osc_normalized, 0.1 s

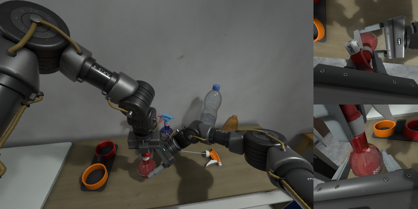R 462 86 72, -53 76 -38, 82 58 0, 76. L 461 85 157, 5 0 -100, 12 -99 0, 33. Camera 129 8 630, 83 8 -56, 10 -100 0

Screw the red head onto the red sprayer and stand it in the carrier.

[0.001, 0.002, -0.004, 0.009, 0.002, -0.001, -0.93, 0.000, 0.000, 0.000, 0.000, 0.000, 0.000, 1.00]
